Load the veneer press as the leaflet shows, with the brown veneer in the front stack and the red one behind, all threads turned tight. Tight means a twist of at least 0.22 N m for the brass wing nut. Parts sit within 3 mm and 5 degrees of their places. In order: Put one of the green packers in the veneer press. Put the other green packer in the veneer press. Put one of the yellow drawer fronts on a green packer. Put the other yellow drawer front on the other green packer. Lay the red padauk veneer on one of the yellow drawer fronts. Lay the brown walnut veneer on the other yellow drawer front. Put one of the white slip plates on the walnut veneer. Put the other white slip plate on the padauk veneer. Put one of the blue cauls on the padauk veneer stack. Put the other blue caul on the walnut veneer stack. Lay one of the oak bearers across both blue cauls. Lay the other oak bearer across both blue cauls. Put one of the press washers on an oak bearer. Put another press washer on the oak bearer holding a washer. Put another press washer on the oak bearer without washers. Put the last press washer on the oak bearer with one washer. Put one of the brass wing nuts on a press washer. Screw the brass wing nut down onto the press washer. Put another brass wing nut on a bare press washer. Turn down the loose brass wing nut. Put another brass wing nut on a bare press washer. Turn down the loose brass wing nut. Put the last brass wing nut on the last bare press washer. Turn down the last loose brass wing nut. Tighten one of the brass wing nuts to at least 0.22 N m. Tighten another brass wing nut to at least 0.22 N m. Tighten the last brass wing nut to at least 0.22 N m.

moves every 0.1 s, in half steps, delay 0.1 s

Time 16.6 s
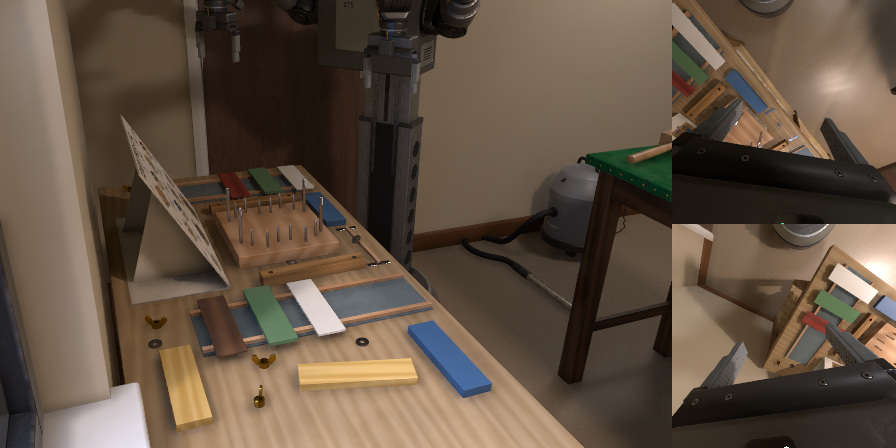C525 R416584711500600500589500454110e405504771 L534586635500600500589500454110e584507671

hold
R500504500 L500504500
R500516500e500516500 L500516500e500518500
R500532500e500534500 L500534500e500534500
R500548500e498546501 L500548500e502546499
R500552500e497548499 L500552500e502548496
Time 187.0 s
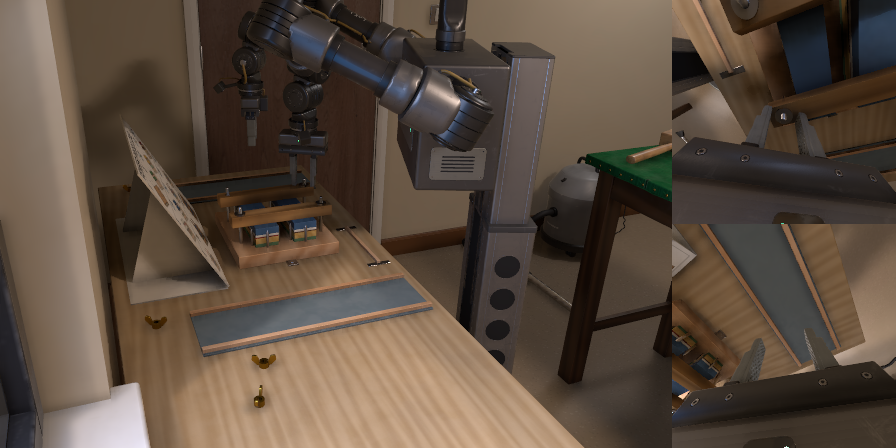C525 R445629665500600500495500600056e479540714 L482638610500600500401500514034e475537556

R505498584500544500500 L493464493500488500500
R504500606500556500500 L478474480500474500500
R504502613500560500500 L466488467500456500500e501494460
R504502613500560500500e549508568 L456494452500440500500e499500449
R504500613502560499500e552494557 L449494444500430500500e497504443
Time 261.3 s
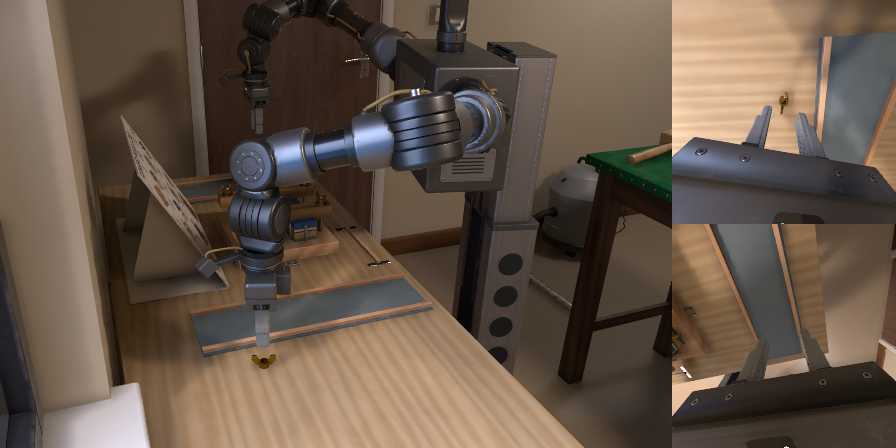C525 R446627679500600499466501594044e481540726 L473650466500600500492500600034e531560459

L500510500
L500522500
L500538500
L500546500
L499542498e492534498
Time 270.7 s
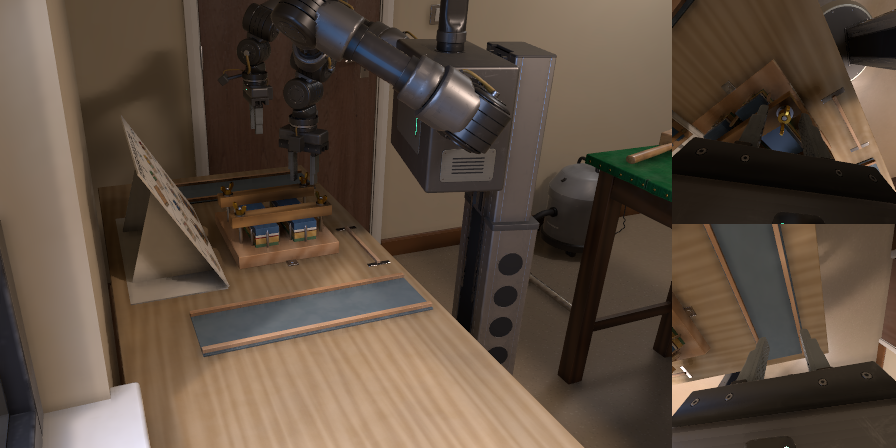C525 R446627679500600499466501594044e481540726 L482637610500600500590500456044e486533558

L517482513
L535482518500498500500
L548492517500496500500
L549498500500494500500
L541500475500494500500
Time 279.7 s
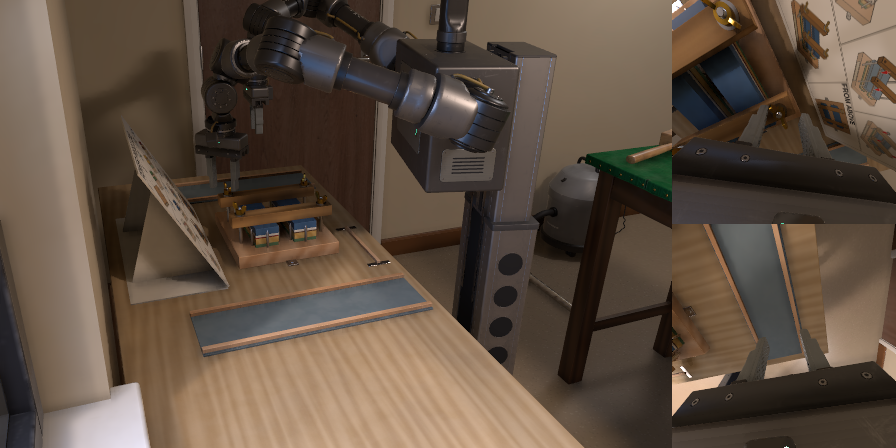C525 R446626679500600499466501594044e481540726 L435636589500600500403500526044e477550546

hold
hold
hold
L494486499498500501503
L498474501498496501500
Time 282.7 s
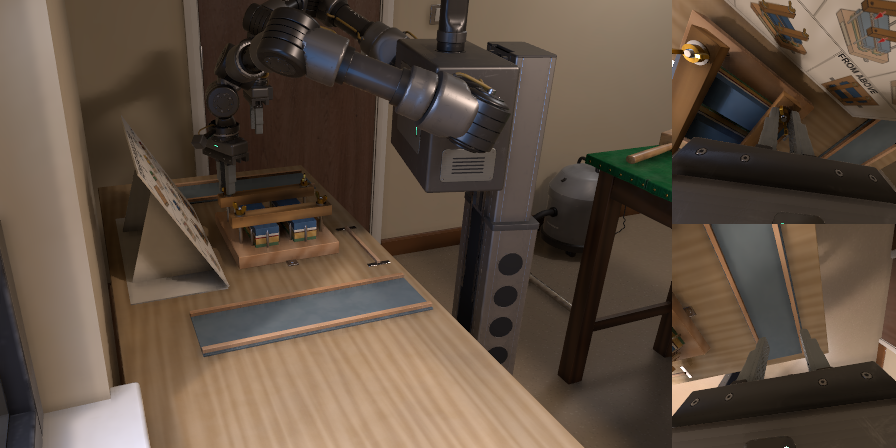C525 R446627679500600499466501594044e481540726 L439638592500600500430500572015e479545549

L502500499500532500500
L502500499500532500500
L502500499500532500500
L502500499500532500500
L502500499500532500500
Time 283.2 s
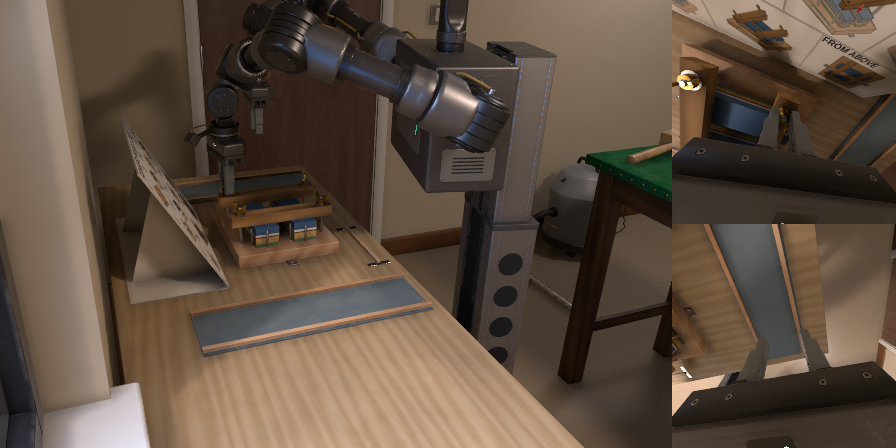C525 R446627679500600499466501594044e481540726 L439638592500600500455500589015e480544550

L500500500500492500500
hold
hold
hold
hold
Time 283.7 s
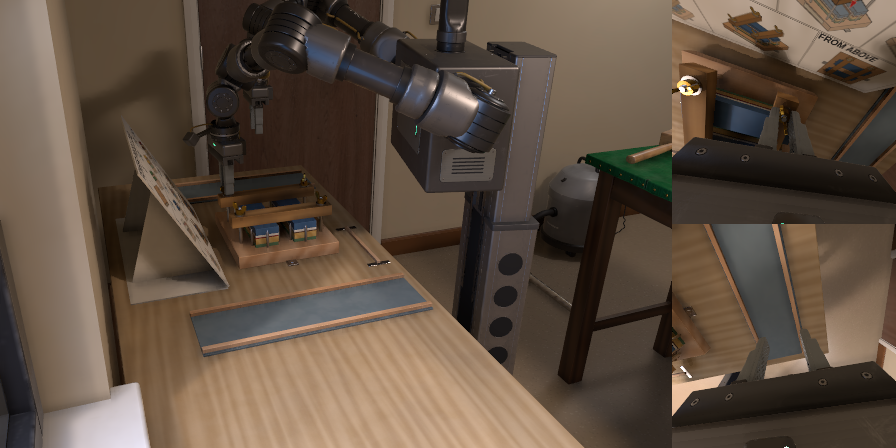C525 R446627679500600499466501594044e481540726 L439638592500600500453500588015e480544550

L500500500500504500500
L500500500500512500500
L500500500500520500500
L502500499500522500500
L502500499500522500500
L502500499500520500500
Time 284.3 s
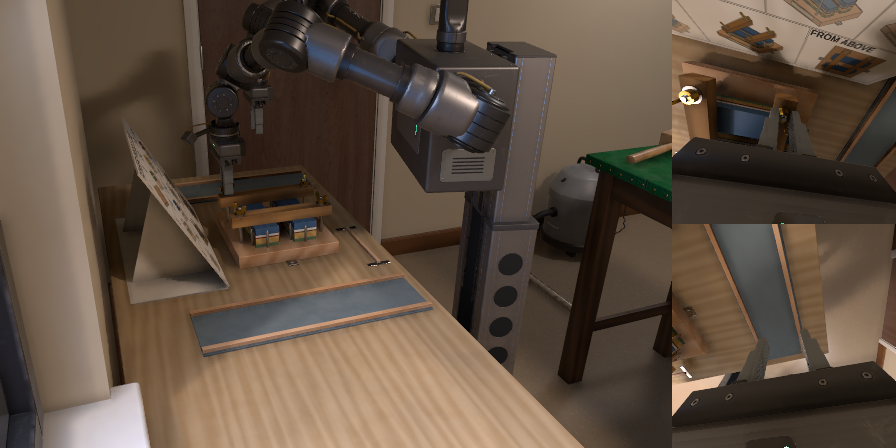C525 R446627679500600499466501594044e481540726 L439638592500600500466500594015e480543550

L502500499500516500500
L502500499500512500500
L502500499500510500500
L502500499500508500500
L502500499500508500500
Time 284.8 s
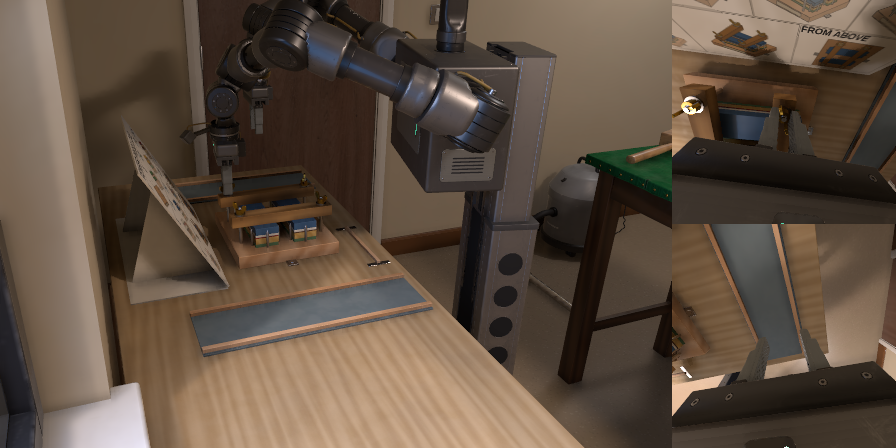C525 R446627679500600499466501594044e481540726 L439638592500600500474500597015e480543550

L500500500500508500500
L500500500500510500500
L500500500500510500500
L502500499500508500500
L502500499500508500500
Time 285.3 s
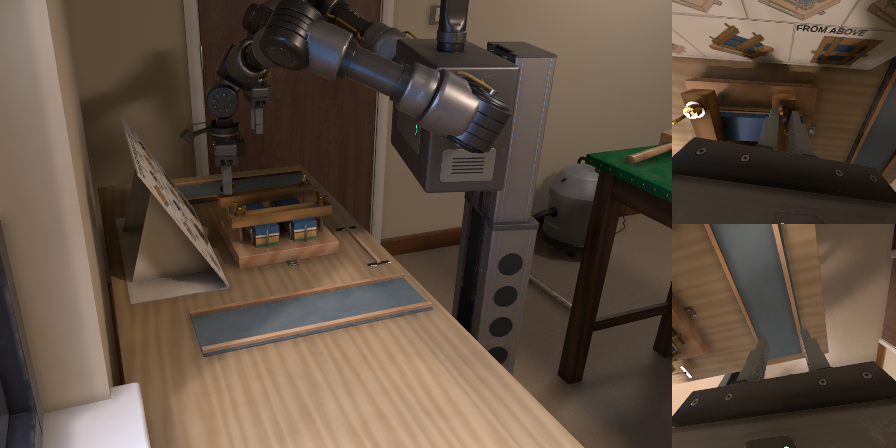C525 R446627679500600499466501594044e481540726 L439638592500600500480500598015e480542550

L502500499500510500500
L502500499500510500500
L502500499500514500500
L502500499500518500500
L502500499500522500500
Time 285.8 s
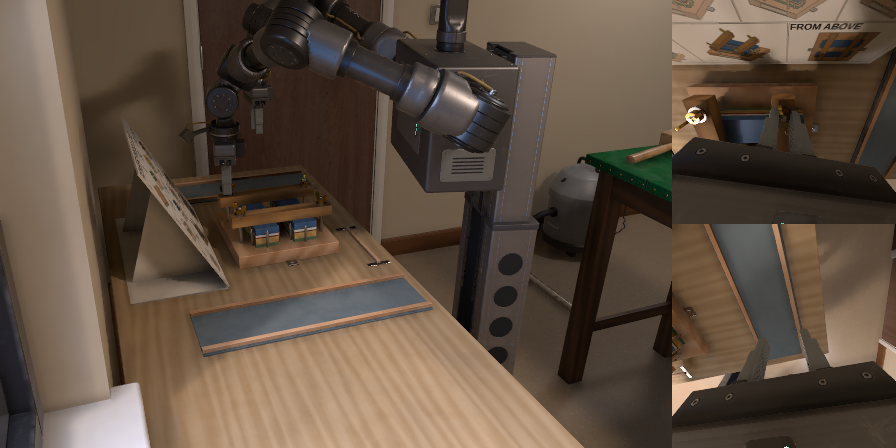C525 R446627679500600499466501594044e481540726 L439638592500600500489500599015e481542551

L500500500500522500500
L500500500500522500500
L500500500500522500500e497504499
L502500499500522500500
L502500499500522500500
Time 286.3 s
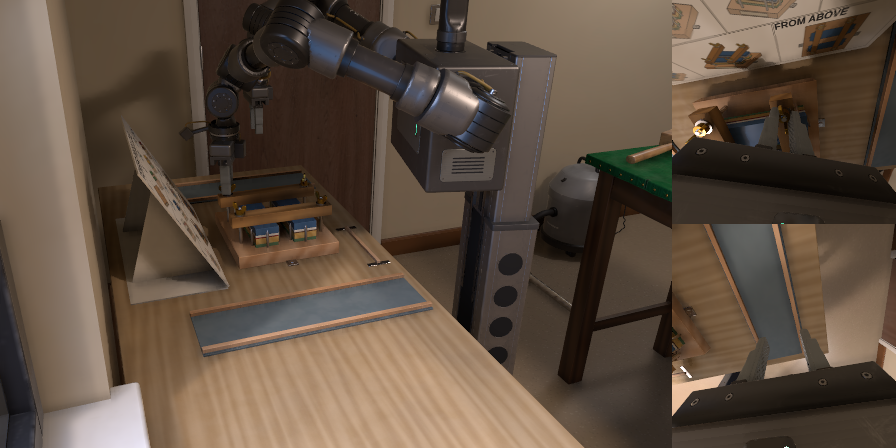C525 R446627679500600499466501594044e481540726 L439638592500600500506500600015e480542551

L502500499500522500500
L502500499500522500500
L502500499500522500500
L502500499500522500500e498504501
L502500499500522500500
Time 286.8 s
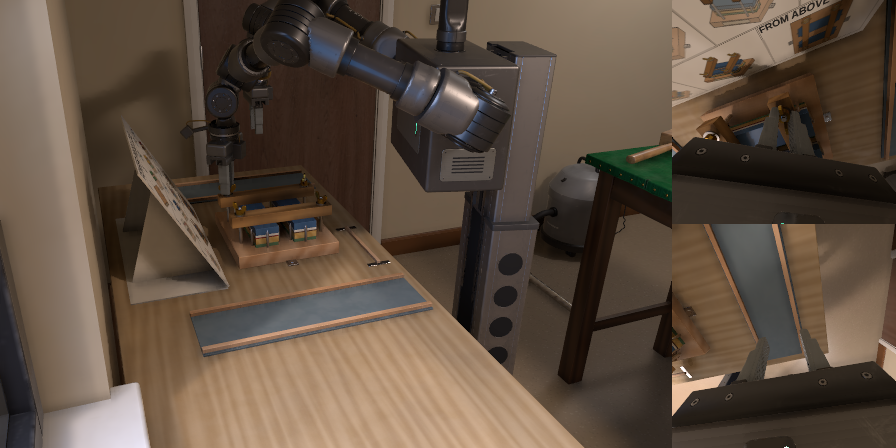C525 R446627679500600499466501594044e481540726 L439638592500600500523500597015e481541551

L502500499500522500500e497506499
L502500499500522500500
L502500499500522500500
L502500499500522500500
L502500499500522500500
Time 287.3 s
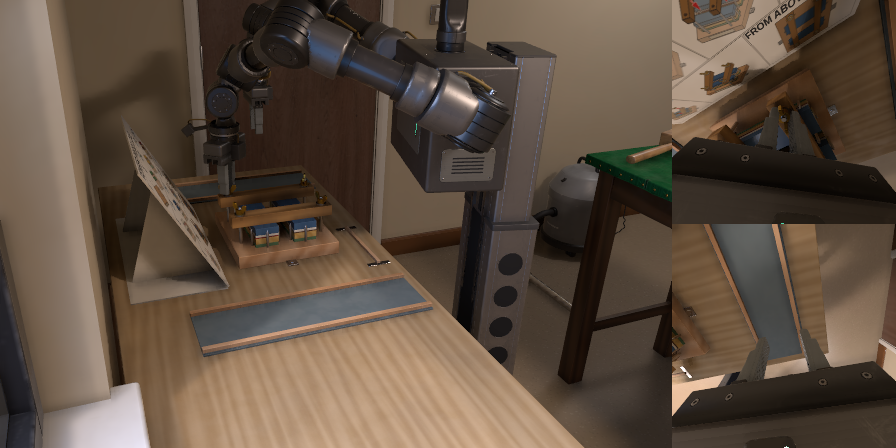C525 R446627679500600499466501594044e481540726 L439638592500600500540500592015e481542551

hold
L502500499500508500500
hold
hold
L500500500500502500532
hold
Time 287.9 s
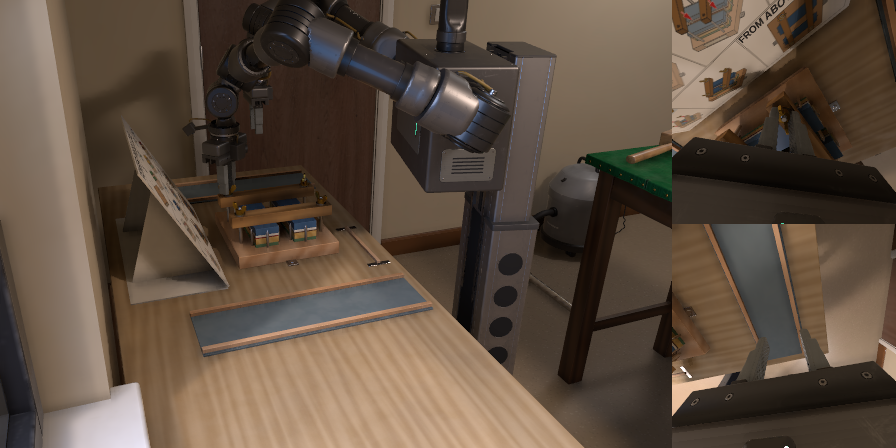C525 R446627679500600499466501594044e481540726 L439638592500600500545500589015e481541551

hold
hold
hold
hold
L501498497
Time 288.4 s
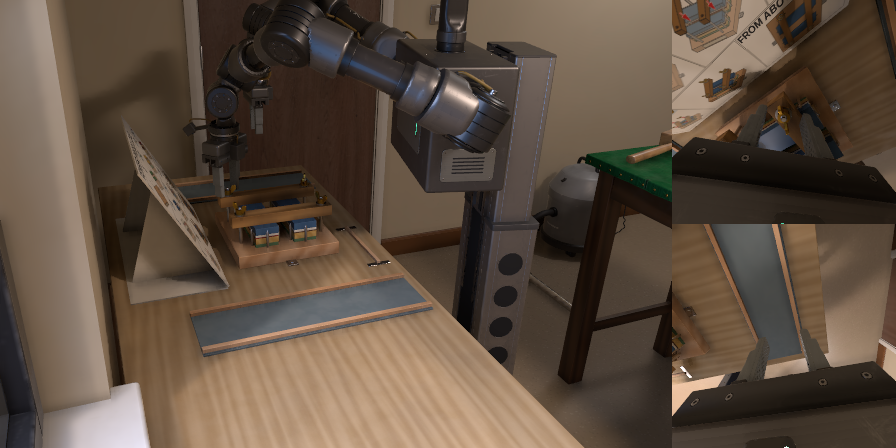C525 R446627679500600499466501594044e481540726 L439638593500600500545500589047e481541551

hold
hold
hold
L503486501
L509472499500502500500
L529458494500508500500
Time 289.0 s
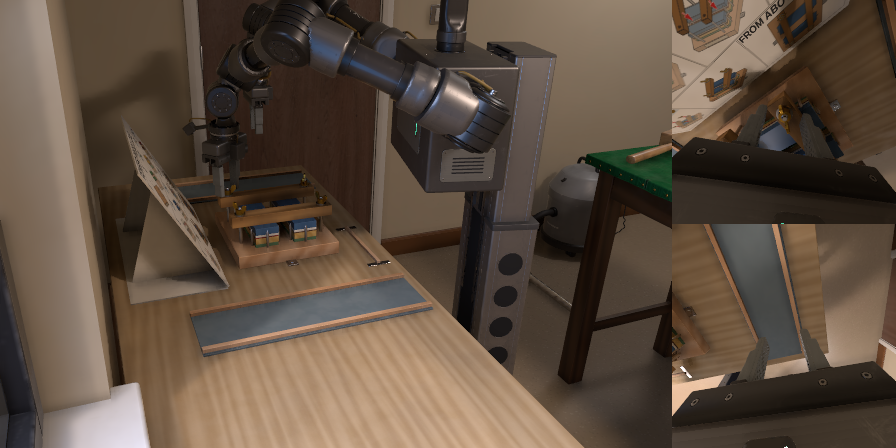C525 R446627679500600499466501594044e481540726 L439636592500600500546500589047e482539551

L555456490500514500500
L579470484500518500500
L594488482499520498500
L601498480499522498500
L601502480499524498500
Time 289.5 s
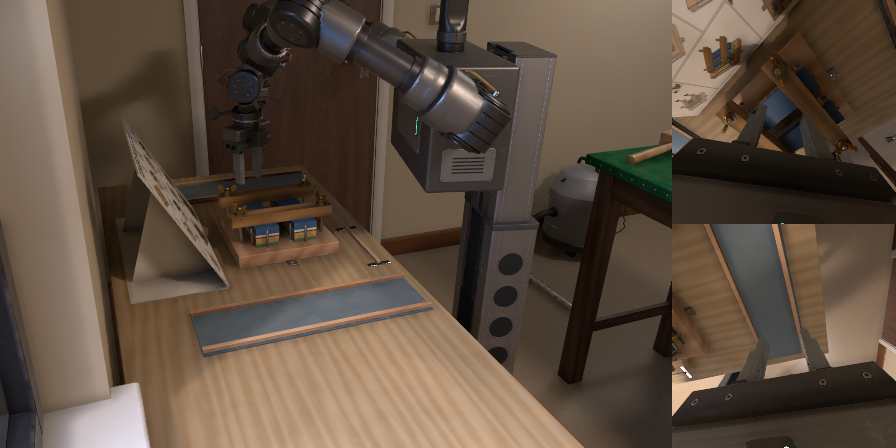C525 R446627679500600499466501594044e481540726 L457629589500600500558500582047e487529540

L602500482501524497500e519474467
L602500482501524497500e521474473
L602500482499522498500
L599506481499522498500
L578524485500518500500
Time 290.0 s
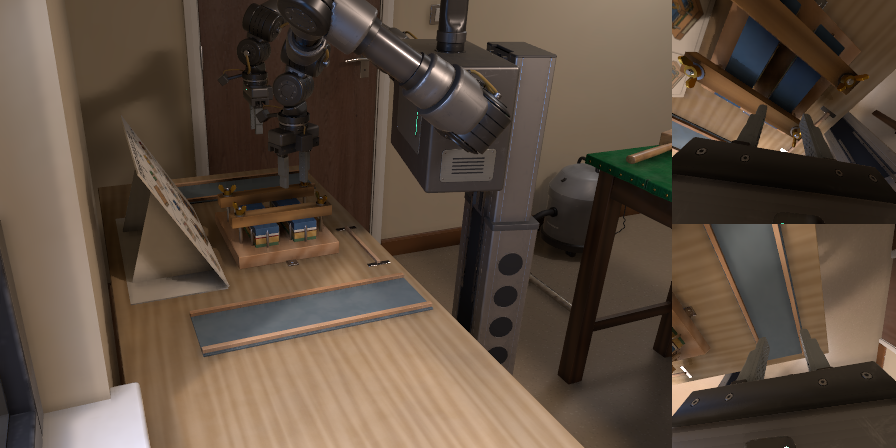C525 R446627679500600499466501594044e481540726 L484629584500600499574501567047e492523533

L555540490502512499500
L530542495501506497500
L511530498
L502516499
hold
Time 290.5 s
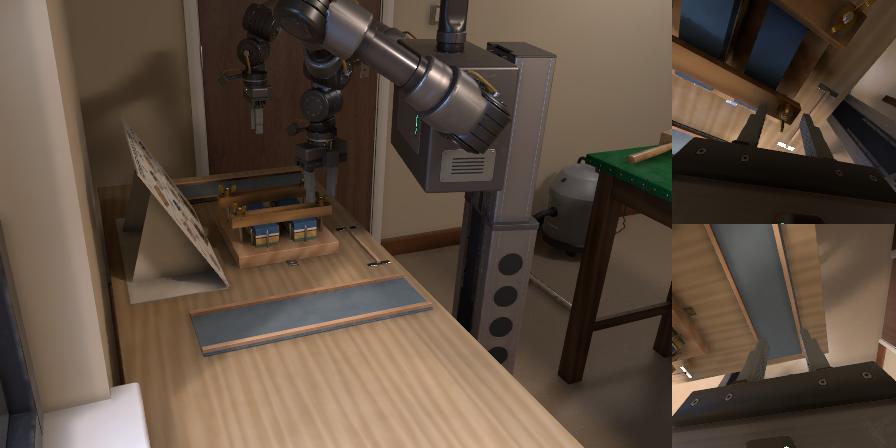C525 R446627679500600499466501594044e481540726 L494637582500600500579500562047e488528534

hold
hold
L500500500500502500460
L500500500500502500460
L502500499500500500460
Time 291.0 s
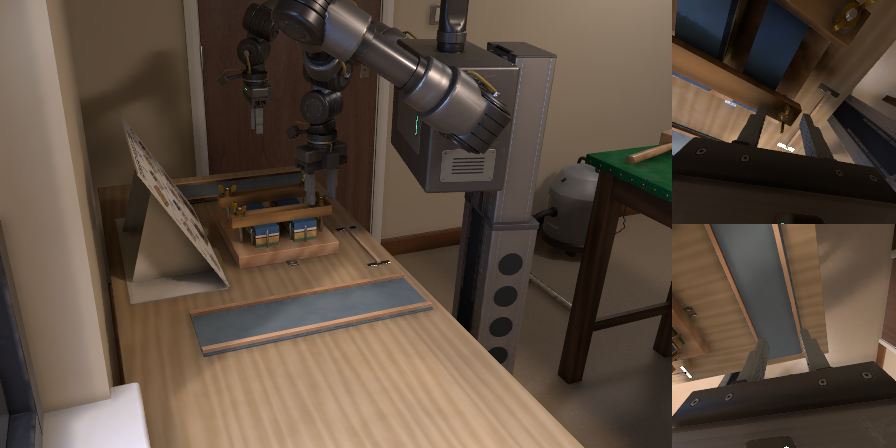C525 R446627679500600499466501594044e481540726 L494638582500600500579500561047e488528534

L502500499500500500460
hold
hold
L500500500500504500500
L500500500500522500500e503494505
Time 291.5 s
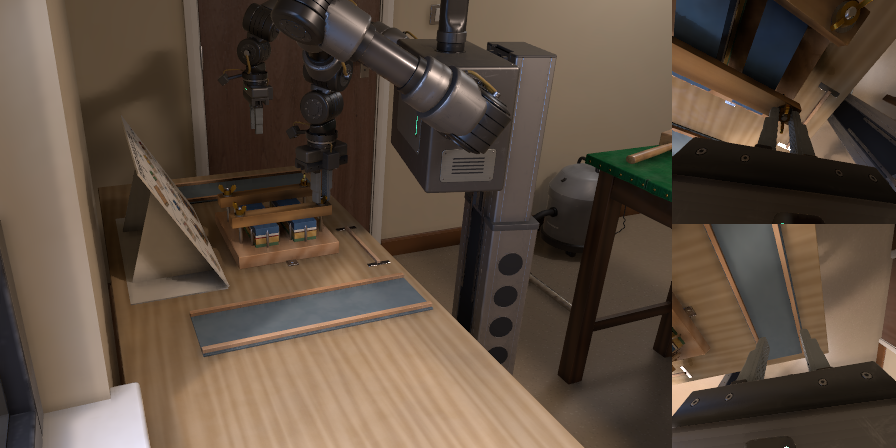C525 R446627679500600499466501594044e481540726 L494638582500600500579500561016e488528534

L500500500500544500500
L500500500500556500500
L500500500500556500500
L500500500500544500500
L500500500500534500500
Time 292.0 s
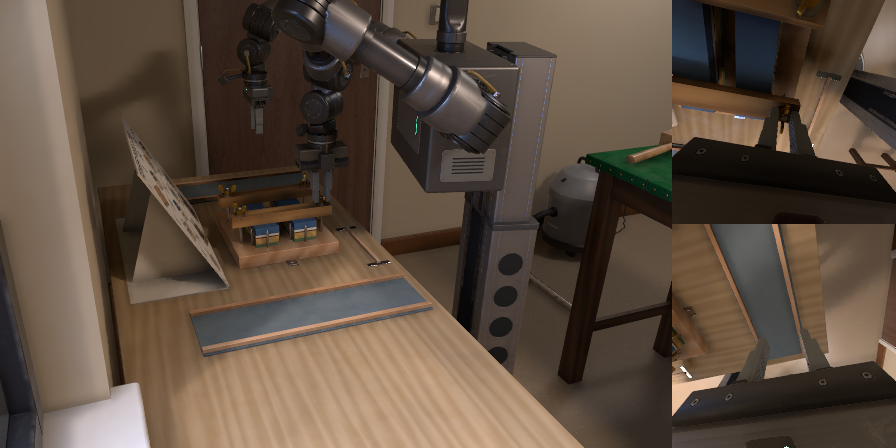C525 R446627679500600499466501594044e481540726 L494638582500600500597500525016e488528534

L500500500500528500500
L500500500500528500500
L500500500500526500500e502496503
L500500500500526500500
L500500500500528500500
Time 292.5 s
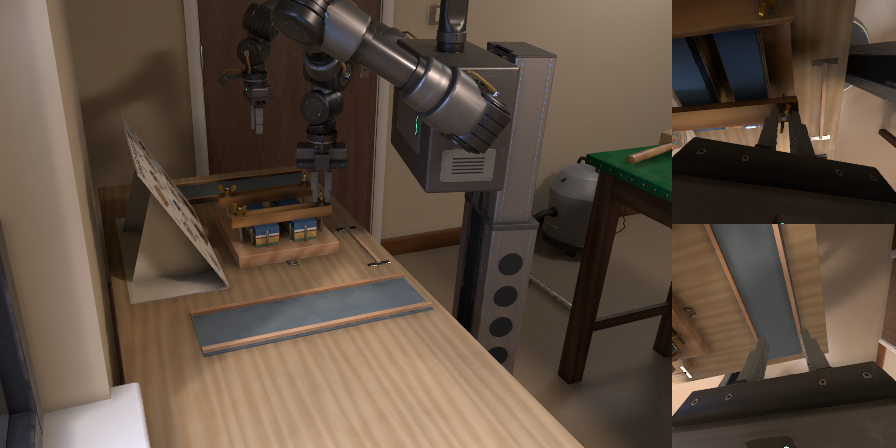C525 R446627679500600499466501594044e481540726 L494638582500600500600500500016e488528535

L500500500500528500500
L500500500500526500500
L500500500500526500500
L500500500500526500500
L501500502500528500500
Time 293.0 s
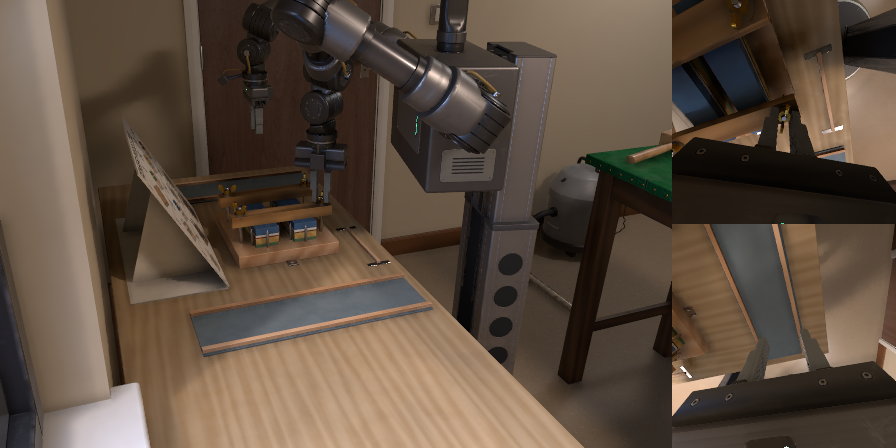C525 R446627679500600499466501594044e481540726 L494638582500600500597500474016e488529534

L501500502500528500500
L500500500502526499500e503496501
L500500500502526499500
L500500500500526500500
L500500500500526500500
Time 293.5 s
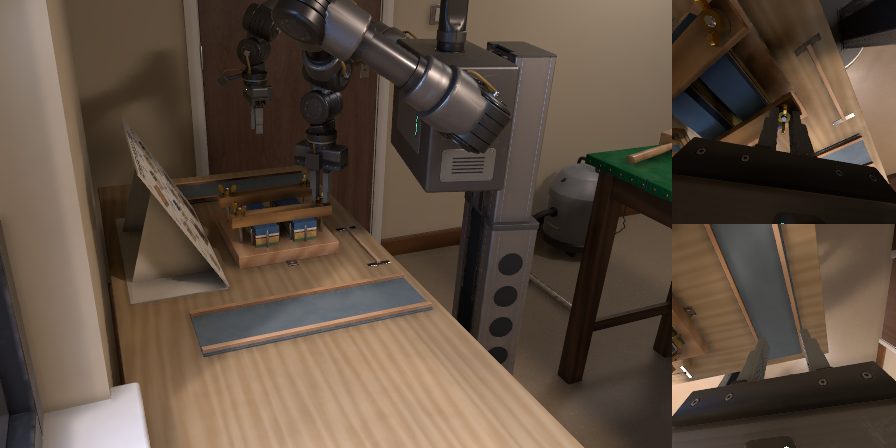C525 R446627679500600499466501594044e481540726 L494638582500600500589500454016e488528535

L500500500500526500500
L500500500500526500500
L500500500500526500500
L500500500500528500500
L502500499500526500500
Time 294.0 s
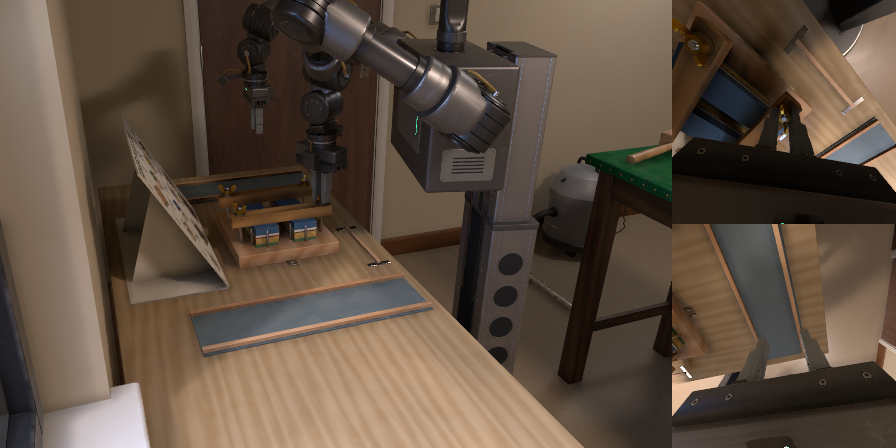C525 R446627679500600499466501594044e481540726 L494638582500600500575500434015e488529534

L502500499500520500500
L502500499500514500500
L502500499500510500500
L502500499500510500500
L502500499500510500500
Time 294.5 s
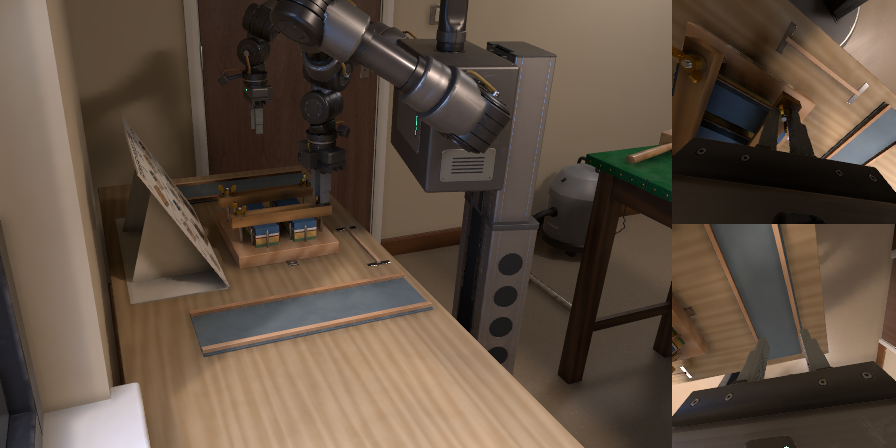C525 R446627679500600499466501594044e481540726 L494638582500600500565500424015e488529534

L502500499500510500500
L502500499500510500500
L502500499500510500500
L502500499500510500500
L502500499500510500500
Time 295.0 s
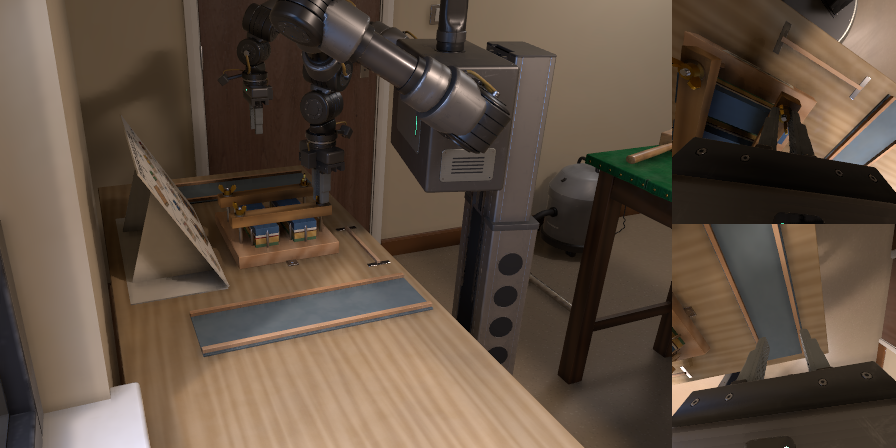C525 R446627679500600499466501594044e481540726 L494638582500600500559500419015e488529534

L502500499500510500500
L502500499500510500500
L502500499500516500500
L502500499500524500500e504496502
L502500499500528500500
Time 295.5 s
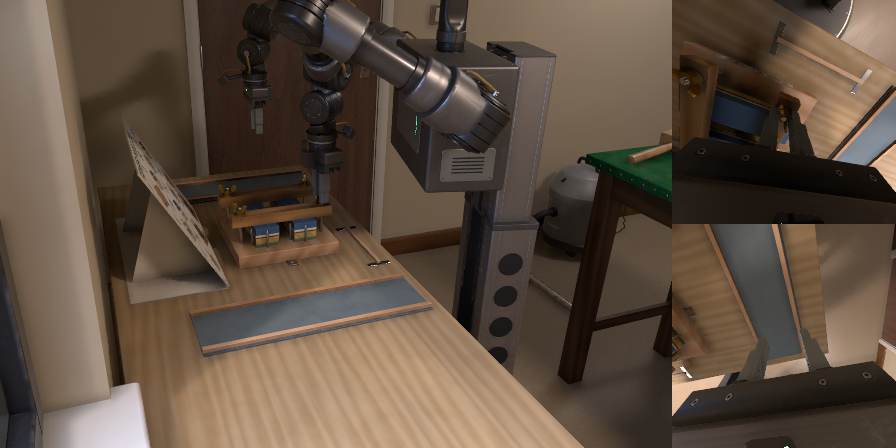C525 R446627679500600499466501594044e481540726 L494638582500600500550500413015e488529534

L502498499500528500500
L502498499500528500500
L502498499500526500500
L502498499500520500500
L502498499500514500500
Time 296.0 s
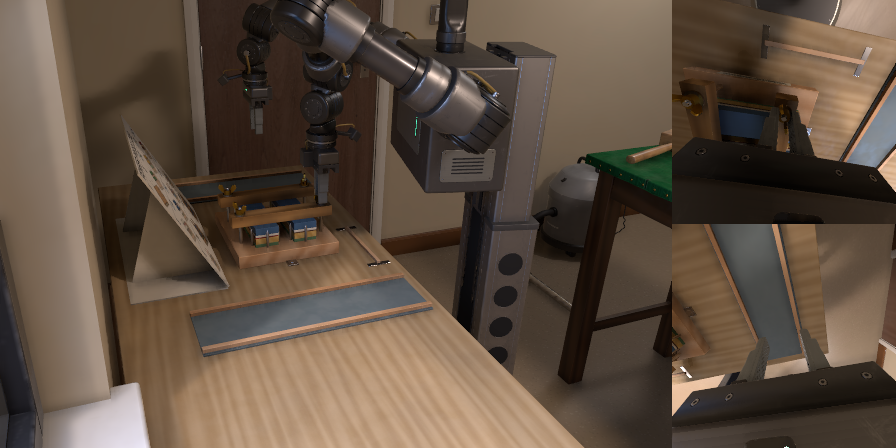C525 R446627679500600499466501594044e481540726 L494638582500600500528500404015e488529534

L502498499500510500500
L502498499499510498500
L502498499499510498500
L502498499500512500500
L502498499500518500500
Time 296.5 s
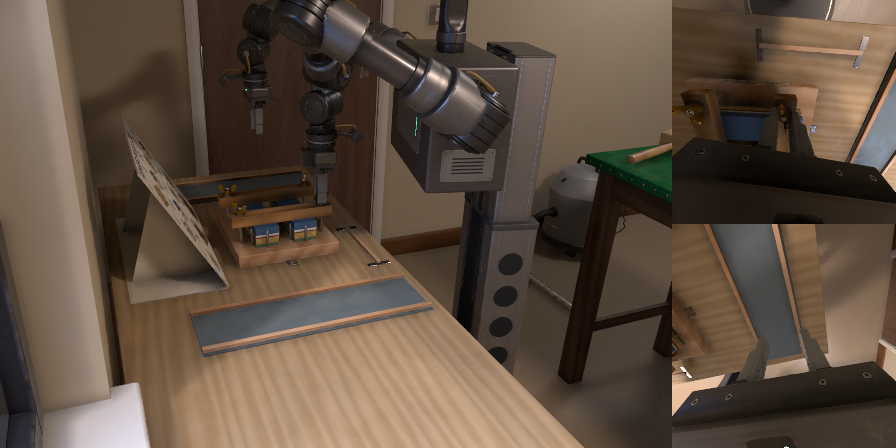C525 R446627679500600499466501594044e481540726 L494638582500600500519500402015e488529534

L502498499500524500500
L502498499500526500500e502494503
L502498499500528500500
L502498499500528500500
L500500500500496500500
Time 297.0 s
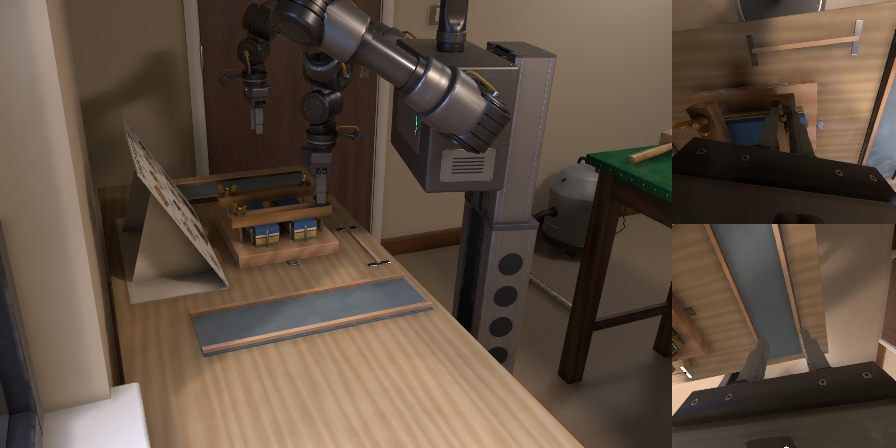C525 R446627679500600499466501594044e481540726 L494638582500600500500500400015e488529534

hold
hold
hold
hold
L500500500500508500500
L500500500500512500500
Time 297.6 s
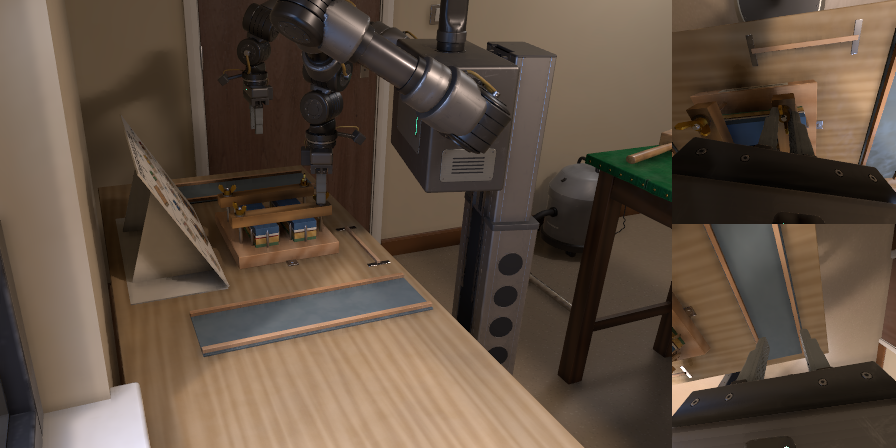C525 R446627679500600499466501594044e481540726 L494638582500600500503500400015e487529534

L500500500500512500500
hold
hold
L500500500500504500532
hold
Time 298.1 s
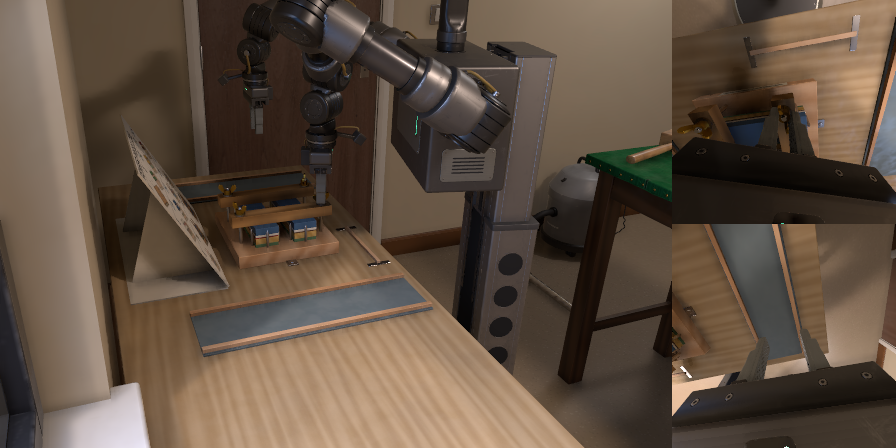C525 R446627679500600499466501594044e481540726 L494638582500600500499500400015e487529534

hold
hold
hold
hold
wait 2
L500484500500498500500
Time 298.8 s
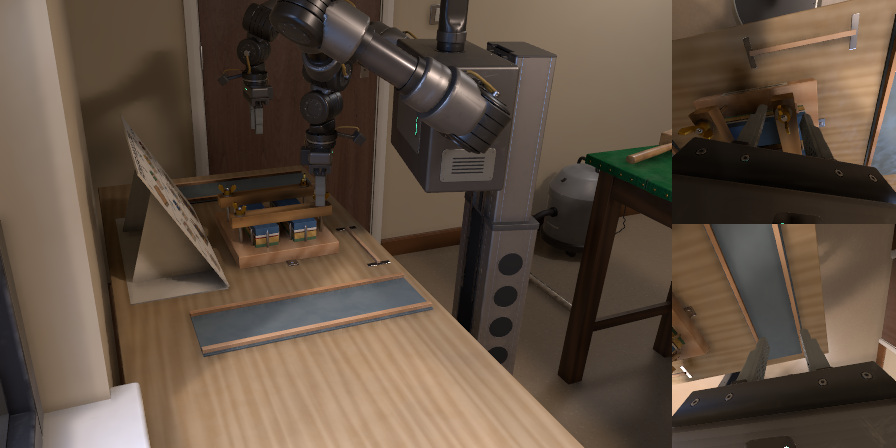C525 R446627679500600499466501594044e481540726 L494638582500600500498500400047e487529534

L500466500500492500500
L499458506500468500500
L497460511500442500500e523468502
L493474516500426500500e515478509
L493490519500420500500e504492514
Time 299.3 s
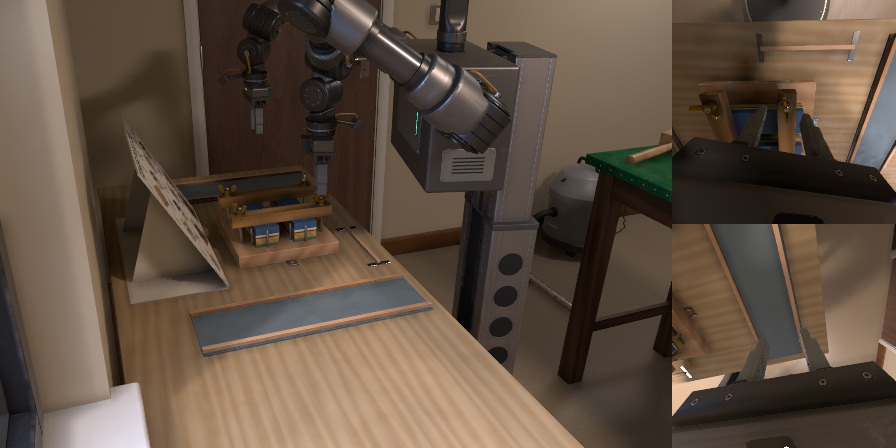C525 R446626679500600499466500594044e481540726 L493629583500600500526500404047e492522533

L493500519500416500500e497502514
L493502516500416500500e497502514
L493502516500416500500e494504513
L493500516501416502500e496502512
L494500518501416502500e496504512
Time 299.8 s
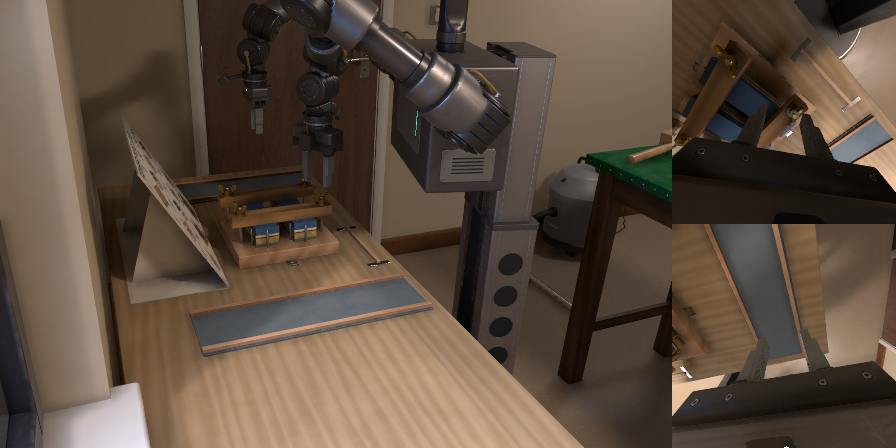C525 R446626679500600499466501594044e481540726 L491629588500600500586500449047e491523537

R500500500 L494500518500418500500e497504514
L493500516500416500500e497504514
L493498516500416500500e496504512
L493498516500416500500e496506512
L493500516500416500500e494506513
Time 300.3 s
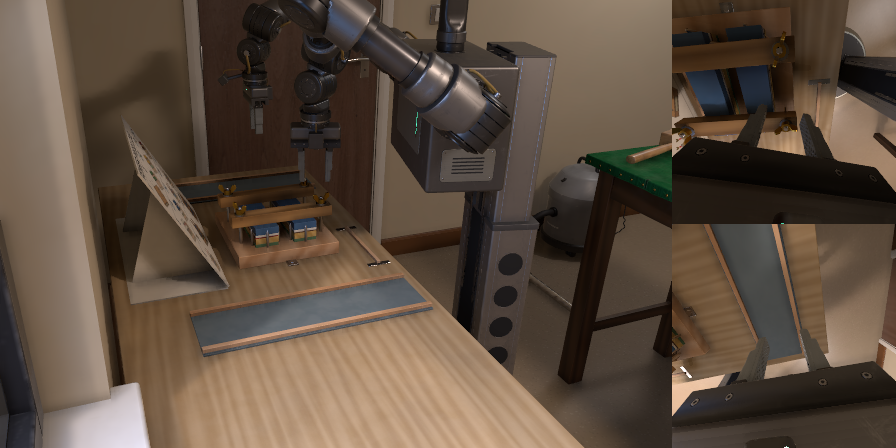C525 R446626679500600499466501594044e481540726 L489629593500600500597500522047e490524541

L494500518500416500500e494506513
L494500518501416502500e494506513
L493500516500418500500e496508512
L493500516500418500500e496508512
L493500516500416500500e494510513
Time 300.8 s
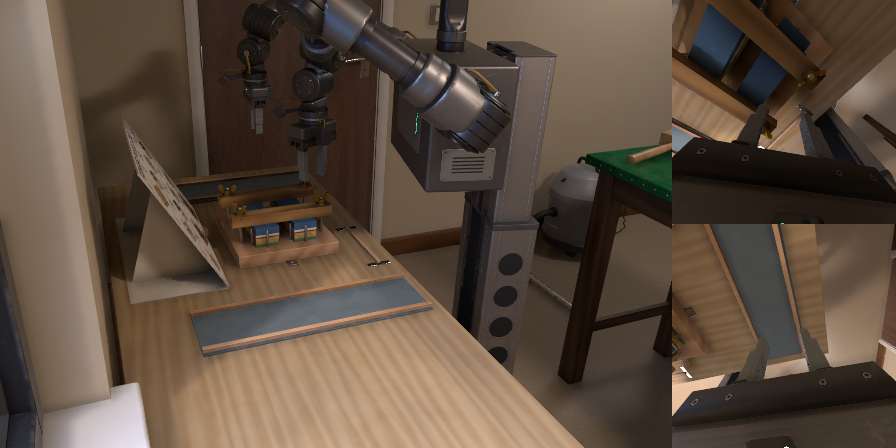C525 R446627679500600499466501594044e481540726 L488629597500600500554500584047e489526544

L494500518500416500500e493510511
L493500516500416500500e493510511
L493500516500416500500e493510511
L493500516500418500500e494510513
L494500518500418500500e496510512
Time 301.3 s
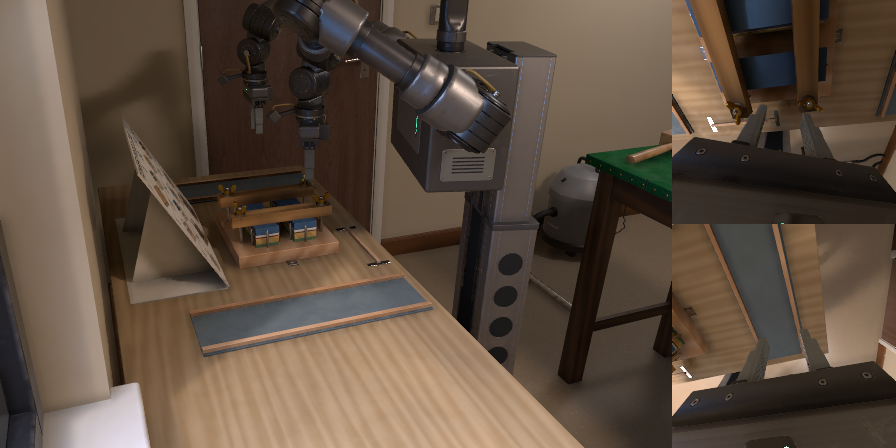C525 R446626679500600499466501594044e481540726 L486629601500600500481500598047e487529547

L494500518501416502500
L493500516501416502500
L493500516500416500500
L494500518500418500500
L493500516500416500500
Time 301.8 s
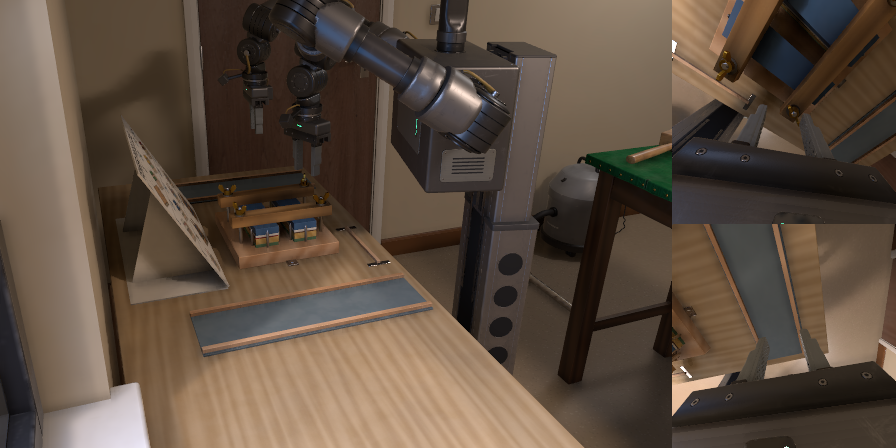C525 R446626679500600499466501594044e481540726 L484629606500600500418500557047e485533550

L493502516500418500500e494512513
L494520513500428500500e491520515
L496538512500442500500e484532517
L498542508500466500500
L499532503500486500500
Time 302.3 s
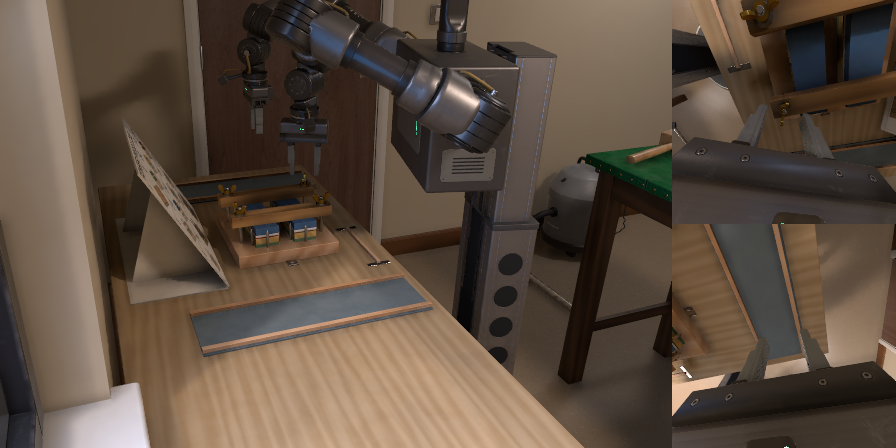C525 R446626679500600499466500594044e481540726 L483634610500600500400500498047e482539554

L500518500
L502506499
L502500499
hold
L500500500500500500460
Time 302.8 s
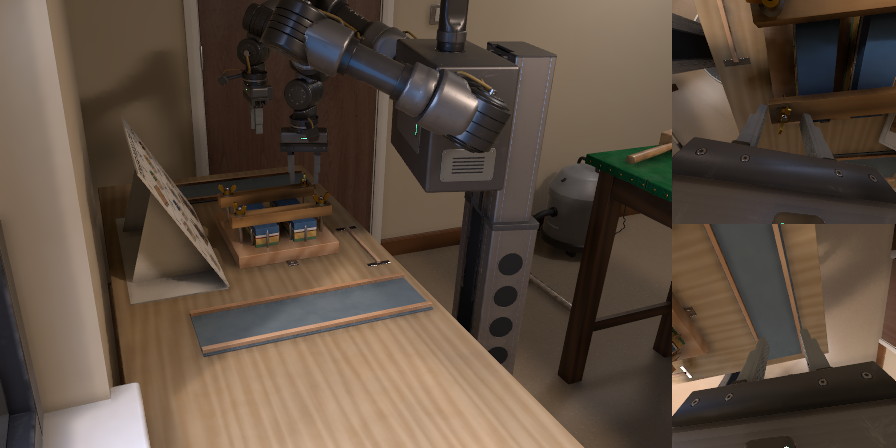C525 R446626679500600499466501594044e481540726 L483638610500600500400500495047e481541554

L500500500500500500460
L500500500500500500460
L500500500500500500470
hold
hold
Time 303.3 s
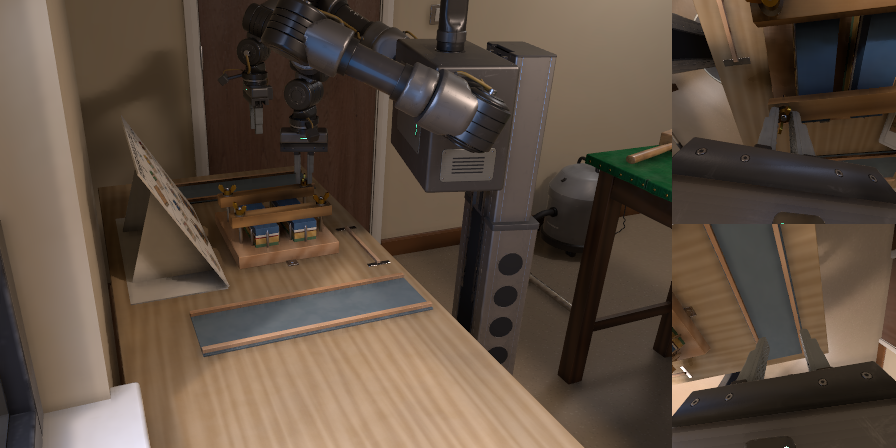C525 R446626679500600499466501594044e481540726 L483638610500600500400500495016e481541554

L500500500500504500500
L500500500500524500500
L500500500500546500500
L500500500500556500500
L500500500500556500500
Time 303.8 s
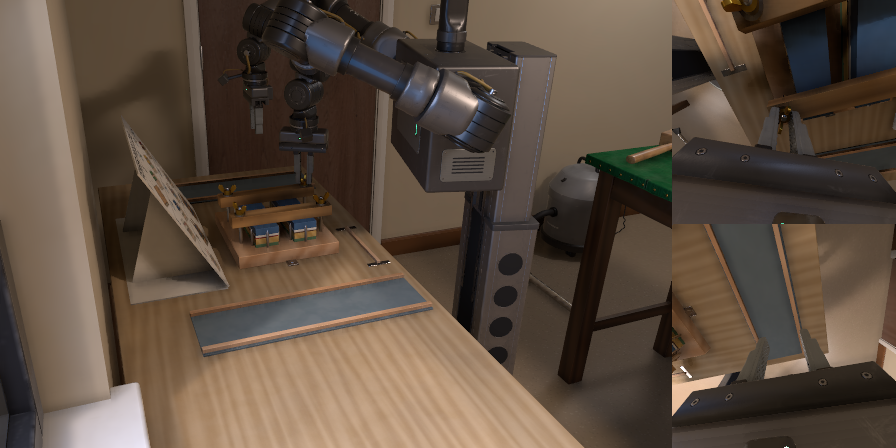C525 R446626679500600499466501594044e481540726 L483638610500600500402500521016e482540555

L500500500500546500500e506488501
L500500500500534500500
L500500500500526500500
L500500500500526500500
L500500500500526500500
